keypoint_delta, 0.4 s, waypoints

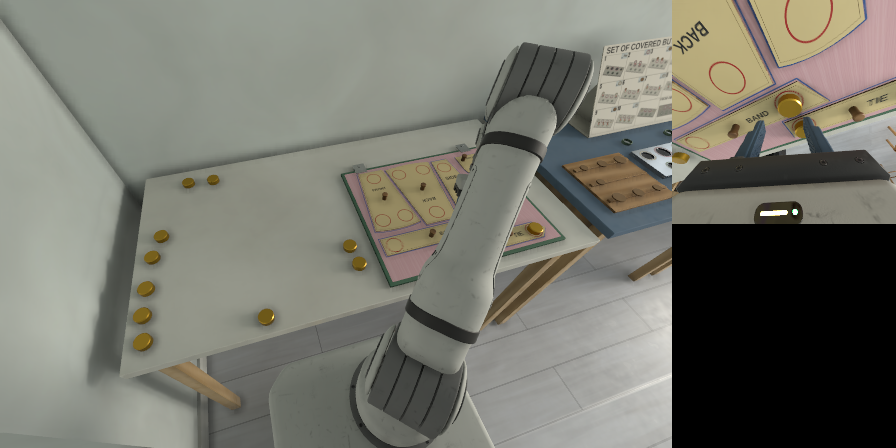R 370 658 542, -5 94 -33, 99 0 -12, 54. Base. Camera 718, 0 78 62, 100 0 0

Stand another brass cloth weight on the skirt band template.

R353490425508504505509504518 B500500500
